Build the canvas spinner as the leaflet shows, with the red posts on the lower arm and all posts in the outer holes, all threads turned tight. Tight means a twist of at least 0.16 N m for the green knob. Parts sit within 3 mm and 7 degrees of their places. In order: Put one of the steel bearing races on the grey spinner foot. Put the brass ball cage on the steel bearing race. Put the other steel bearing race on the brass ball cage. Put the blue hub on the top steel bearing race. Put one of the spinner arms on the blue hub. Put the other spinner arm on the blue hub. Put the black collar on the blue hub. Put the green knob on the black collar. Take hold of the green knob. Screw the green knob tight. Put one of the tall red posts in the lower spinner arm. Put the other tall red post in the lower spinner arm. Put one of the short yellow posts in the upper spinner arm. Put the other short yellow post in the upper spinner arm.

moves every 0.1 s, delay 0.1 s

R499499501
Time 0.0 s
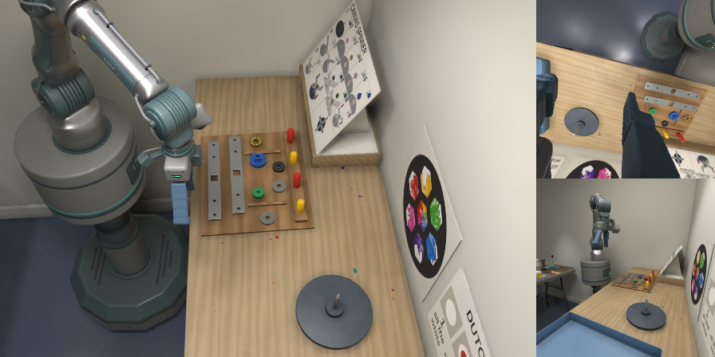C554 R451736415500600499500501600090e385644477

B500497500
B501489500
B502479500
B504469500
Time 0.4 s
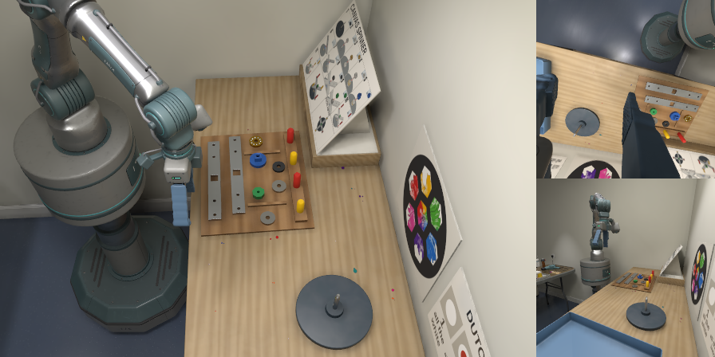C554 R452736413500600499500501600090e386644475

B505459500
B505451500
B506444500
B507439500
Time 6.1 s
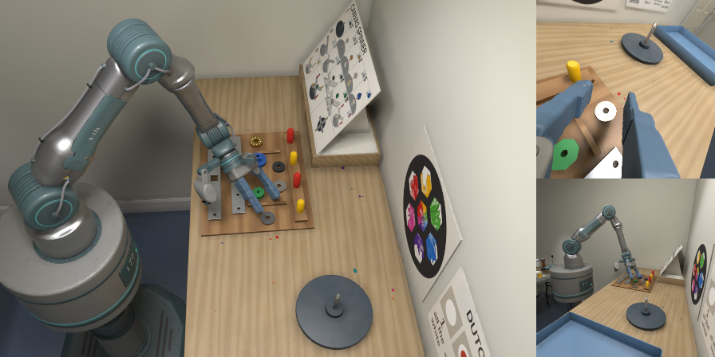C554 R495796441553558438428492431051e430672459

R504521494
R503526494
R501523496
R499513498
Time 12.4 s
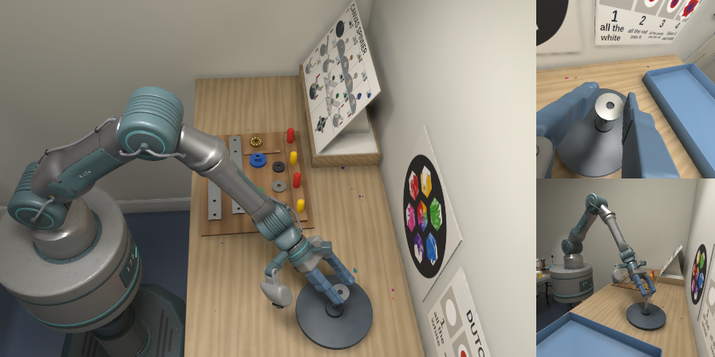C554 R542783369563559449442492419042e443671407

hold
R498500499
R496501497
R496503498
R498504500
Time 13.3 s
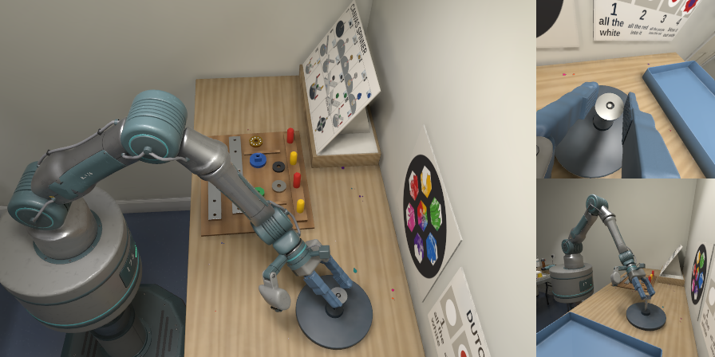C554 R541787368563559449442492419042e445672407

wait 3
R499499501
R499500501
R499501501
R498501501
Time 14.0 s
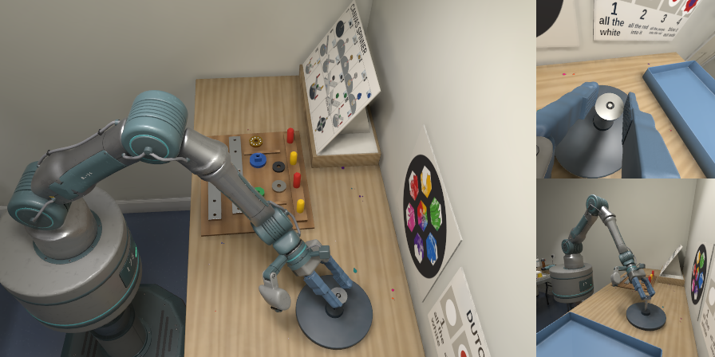C554 R541787368563559449442492419042e445672407

R498501500
R499501500
R499501500
hold
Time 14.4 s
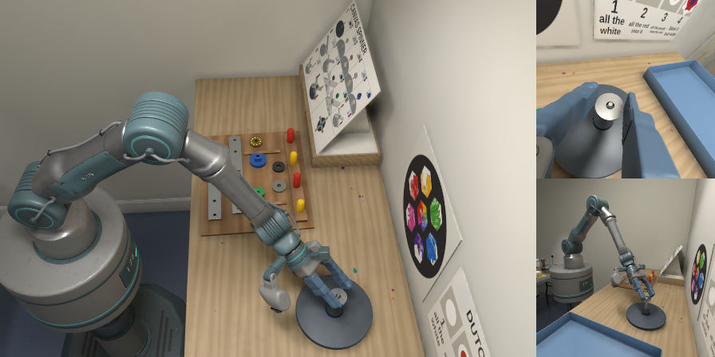C554 R541788368563559449442492419042e446673407

hold
hold
R499513500
R499527500
R499533500
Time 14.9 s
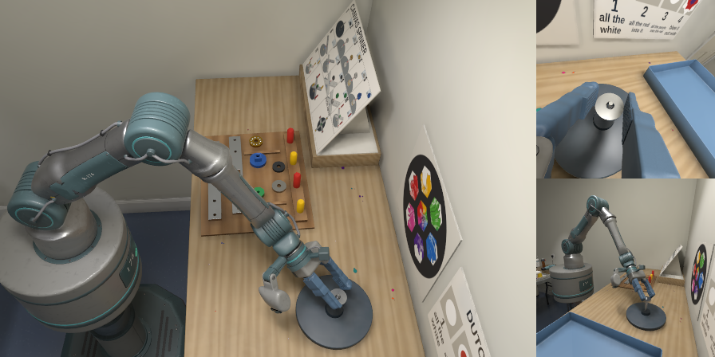C554 R541793368563559449442493419042e449677406

R498529500
R498517500
hold
hold
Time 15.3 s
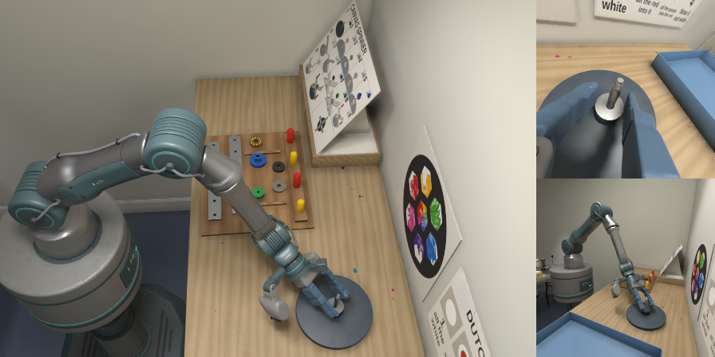C554 R541803368563558449442493419042e453683406

hold
R498499500
hold
R498500500
R498501500
R498501500
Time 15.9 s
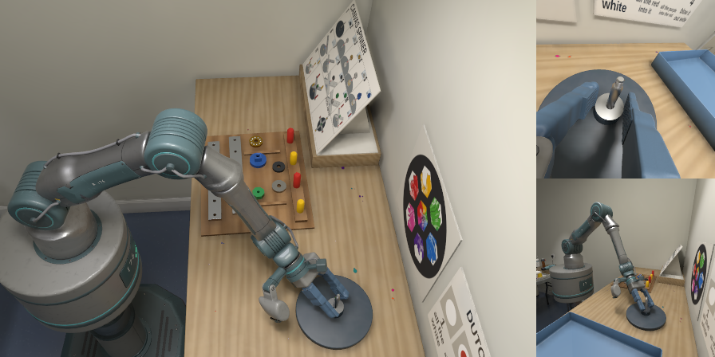C554 R541803368563558449442493419042e453683406

R498501500
R498501500
R499498500
hold
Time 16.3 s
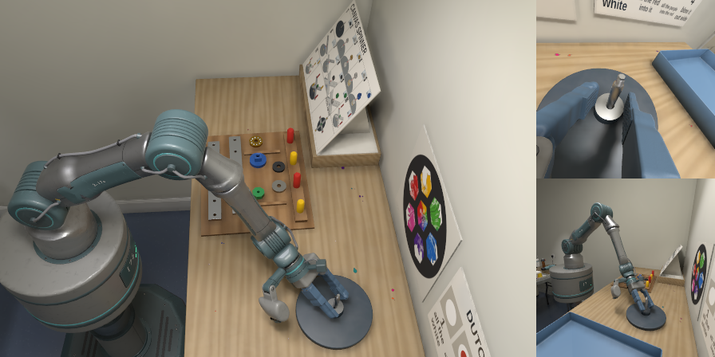C554 R541804368563558449442493419042e453684406

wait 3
R498498500
R498498500500500500512
hold
hold
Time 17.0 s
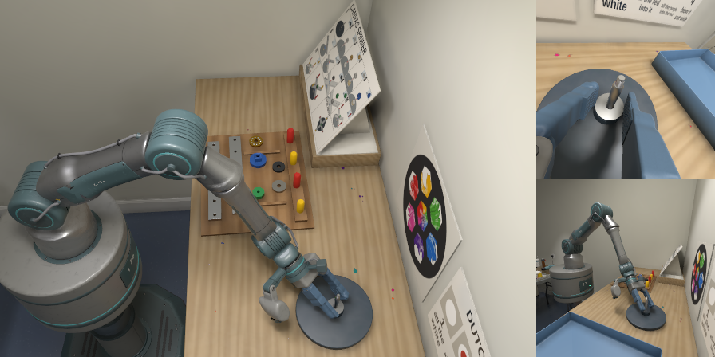C554 R541804368563559449442492419050e453684406

hold
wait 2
R498498499
R496496499
R492490503
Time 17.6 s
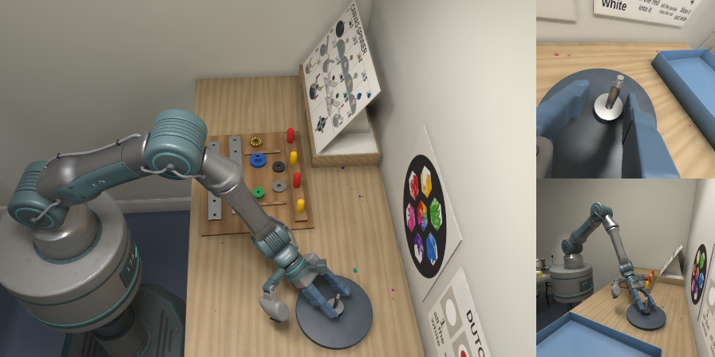C554 R541804368563559449442492419054e453683406

R488484511
R481478525500497501500
R475476539499494502500
R474480550499492502500
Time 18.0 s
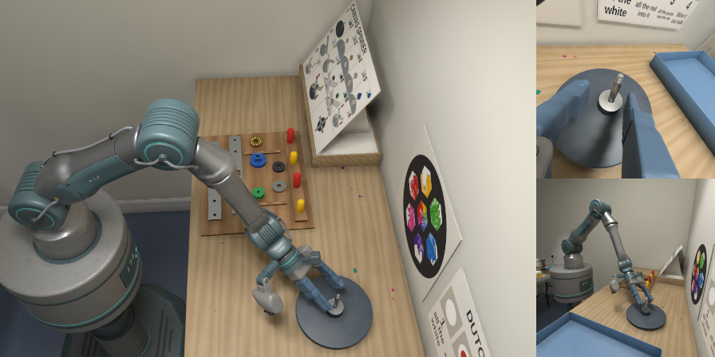C554 R536798373564559451444492418054e449677409

R477488557500490502500
R480495561500489502500
R482499562499488502500
R483501562499487502500
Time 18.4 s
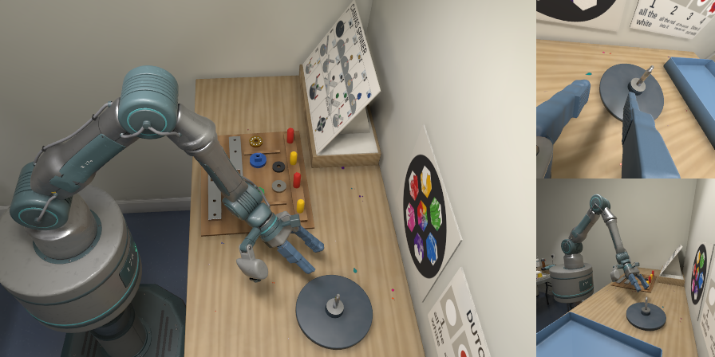C554 R526792397569560459456490411054e441668420

R483501563500487501500
R482501563500487501500
R482501563500487500500
R483501562500486500500
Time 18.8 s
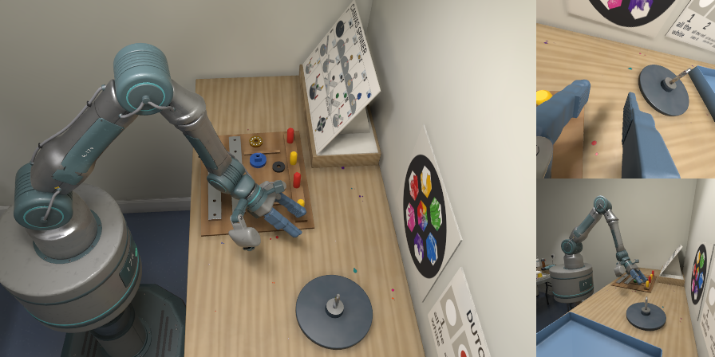C554 R518793424574561472474488404054e436666433

R483501562500486500500
R483501562501486499500
R483501563501486498500
R483501562501487498500
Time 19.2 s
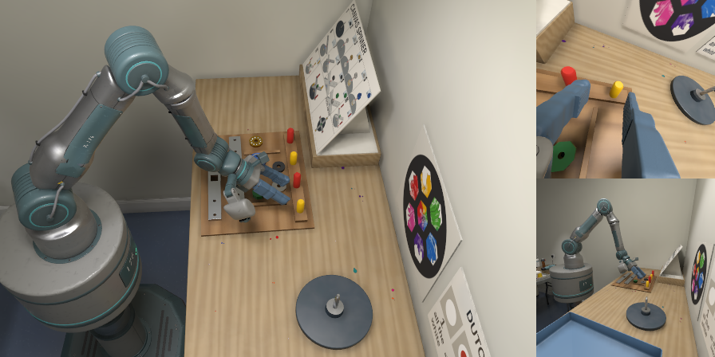C554 R510794455579560489496488401054e430666449

R482501562502487498500
R482500562502487498500
R483500562502487498500
R483501562503487497500
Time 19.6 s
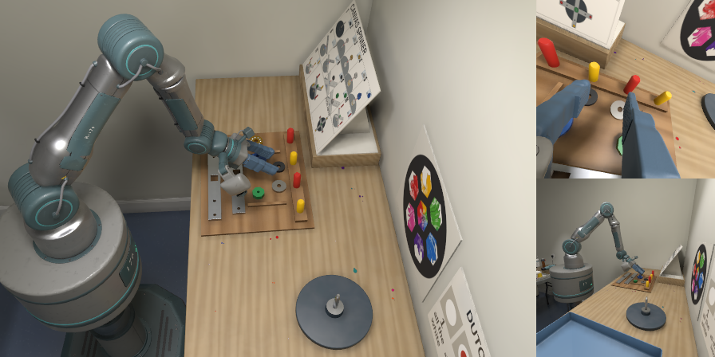C554 R503795483581558505514489402054e424669461

R482503561503488497500
R483508558503489498500
R485515550502491499500
R490518532501494500500
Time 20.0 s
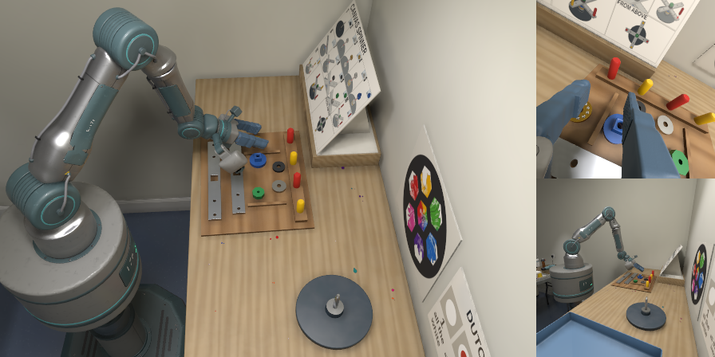C554 R495798509581554521530491405054e420675473

R495518513
R499511502
hold
hold
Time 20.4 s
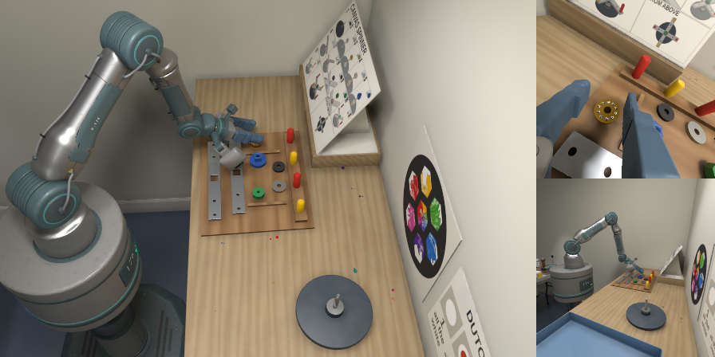C554 R494805516580555524533492406054e421680477

hold
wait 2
R499498498
R499498497
hold
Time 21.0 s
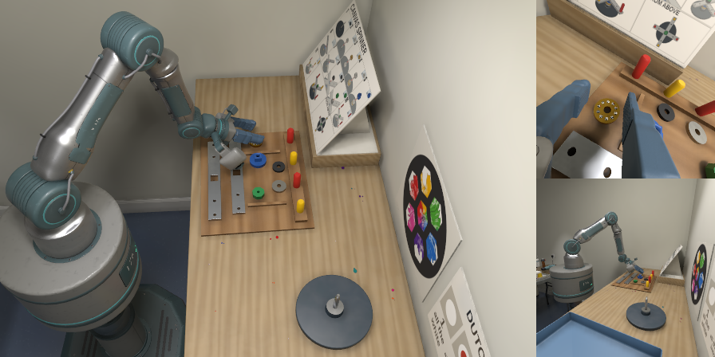C554 R494804515580555524533492406054e422679477

hold
hold
R500500499500499500497
R500502499
R500503499
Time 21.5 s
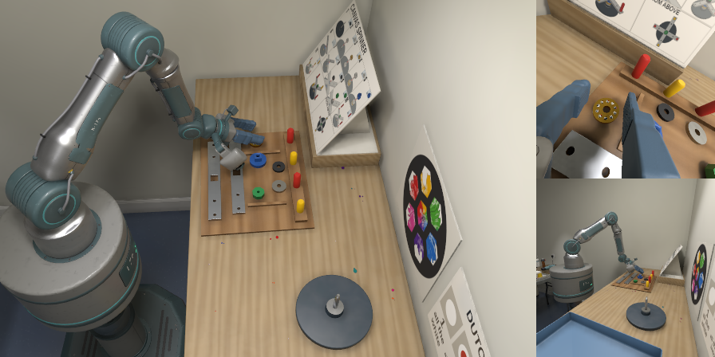C554 R494805515580555524534492406051e422680477

R500504499
R499505499
R499505499
R499504499
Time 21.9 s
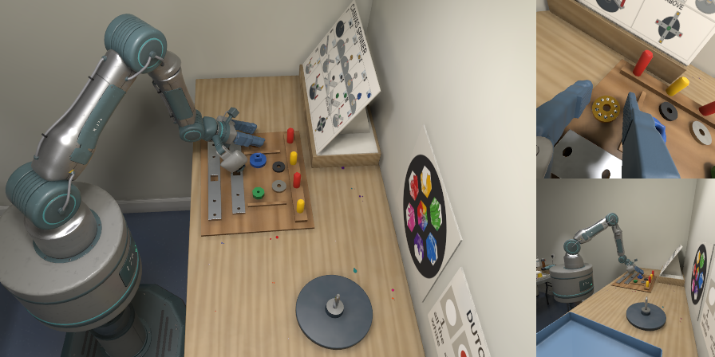C554 R494808515580555524534492406051e423682478

R499502499
R499502499
R499502499
R499502499
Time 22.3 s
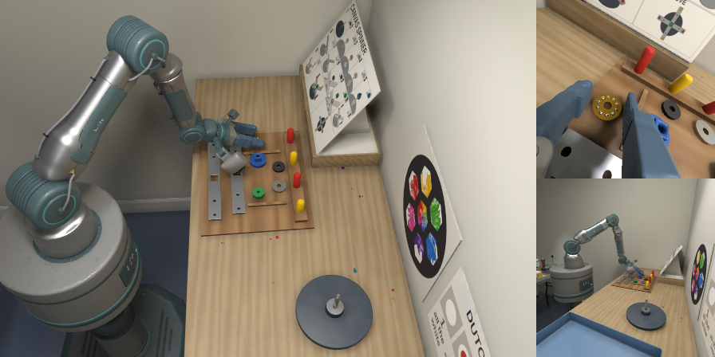C554 R494809515580555524534492406051e424683478

R499501499
R499500499
R499498499
hold
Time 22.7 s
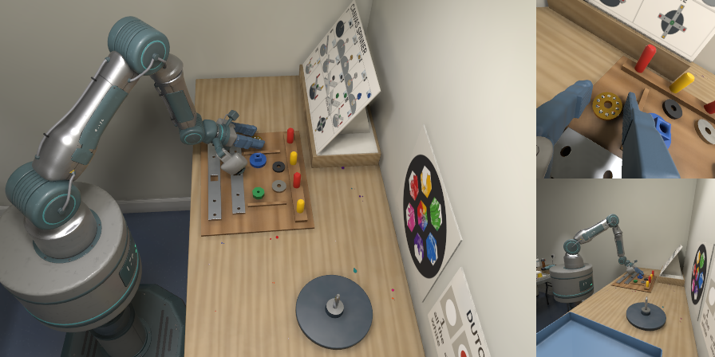C554 R494810515580555525534492406051e424684479

hold
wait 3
R499498500500500499460
R499498501500500499460
R499499501501500500460
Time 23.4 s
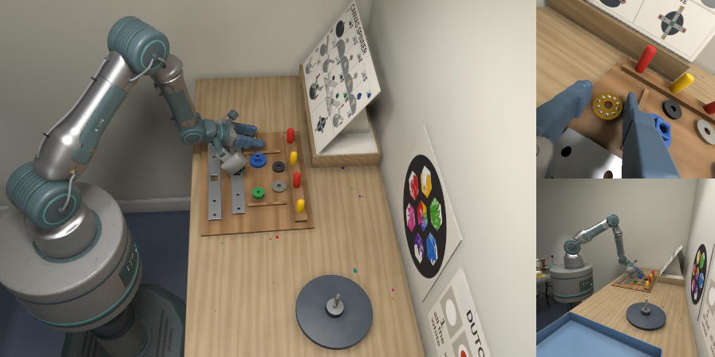C554 R494810515580554524534492406043e424684479

R499499499501500500460
R499499499500500500490
R499499499500500500490
R499499499500500500490
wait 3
R499489498
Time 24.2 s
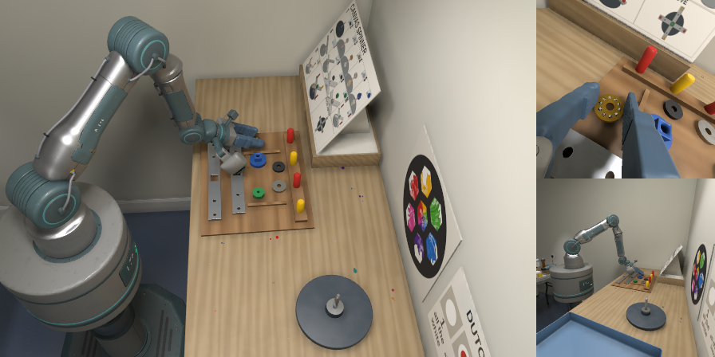C554 R494810516580554525534492406041e424684479

R501480494500501500500
R506472479500504500500
R511470463500507500500
R516475450499509500500
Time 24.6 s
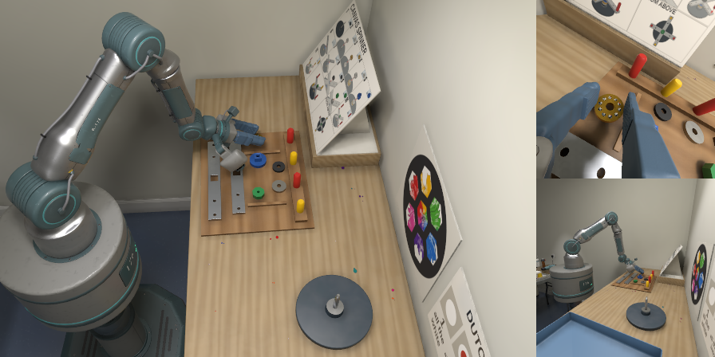C554 R496801510581554522530492405041e422675472

R518483443498510501500
R518488441498511501500
R518489440498512501500
R518490440498513501500
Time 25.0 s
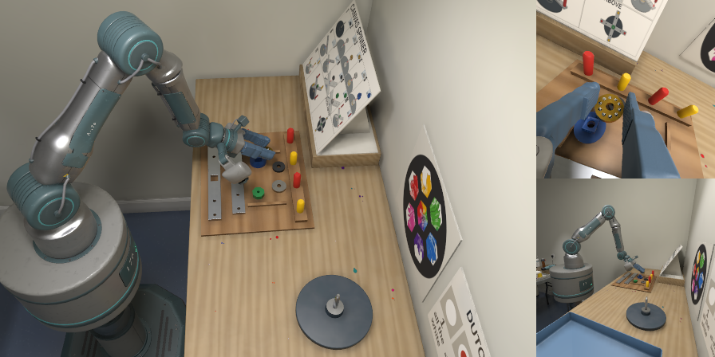C554 R504794485582556508516490402041e426669459

R518490440498513502500
R518490440498513501500
R518490440498513501500
R518490440499513501500
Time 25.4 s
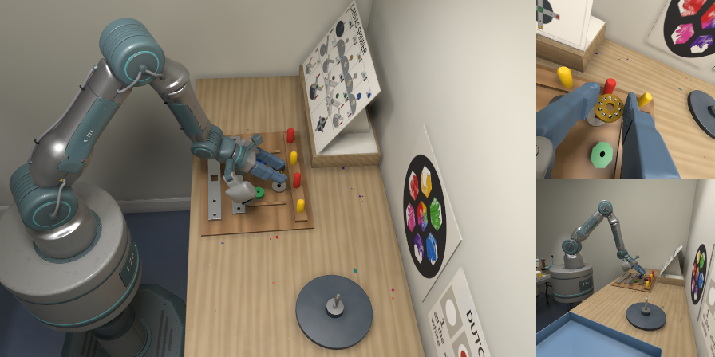C554 R512791462581558493500488401041e429666450

R518489440499513500500
R518489440499513500500
R517490441500513500500
R517490441501513499500
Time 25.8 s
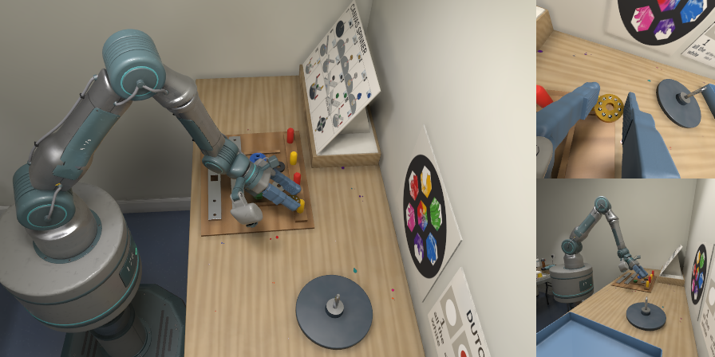C554 R521787433577559476479487403041e433663435

R518489440500513498500
R518489440500512498500
R517490441500512498500
R517490441501511498500
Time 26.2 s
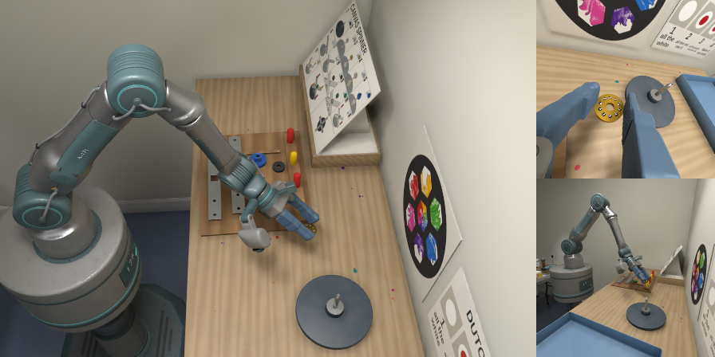C554 R528783410573558464464488408041e435663426

R518490442501511497500
R518491442500511497500
R517493444500510497500
R514497454500508497500
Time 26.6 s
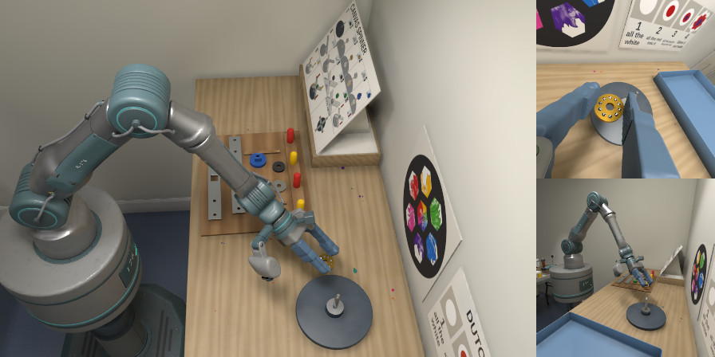C554 R536780384568556453449490415041e438665415

R510503466500506498500
R506507481
R502510492
R499506498
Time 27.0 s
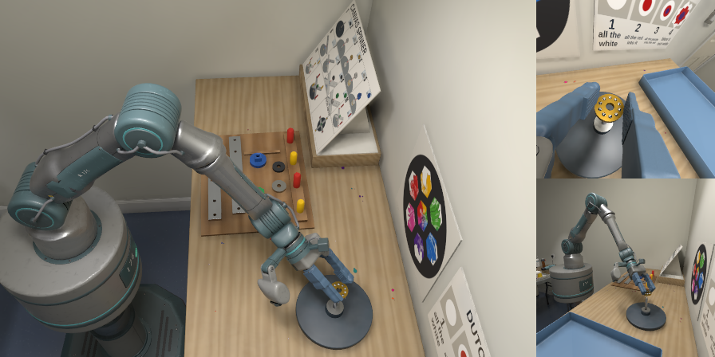C554 R542782368565555447441492420041e443671407

hold
hold
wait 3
R499498501
R499498502
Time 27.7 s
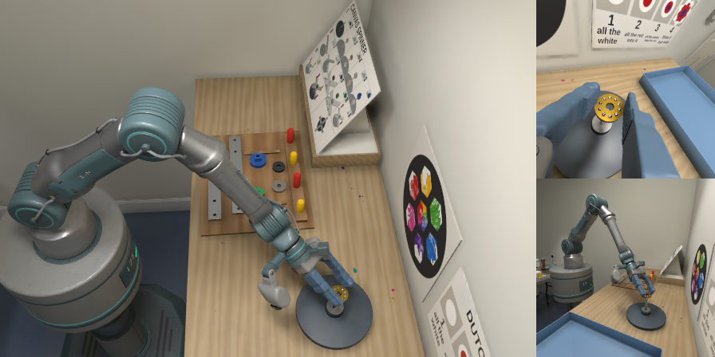C554 R542783367565555447441492420041e444671407

hold
hold
hold
R498500500
R498502500
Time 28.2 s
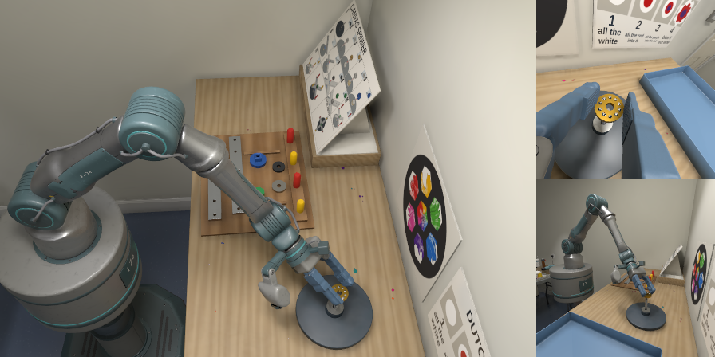C554 R542783368565555447441492420041e444671408

R499503500
R499503500
R499503500
R498504500
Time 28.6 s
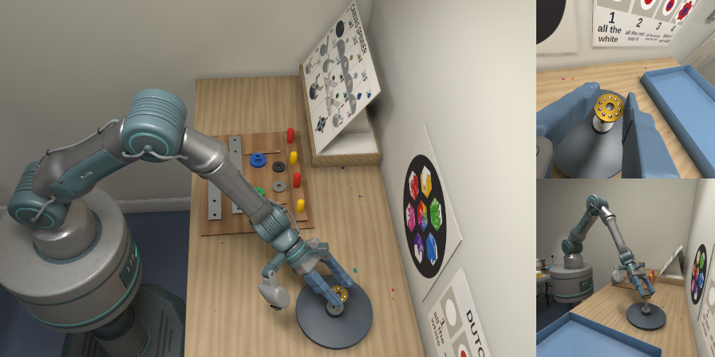C554 R541785368565555447441492420041e445673407

R499504500
R499503501
R499502501
hold
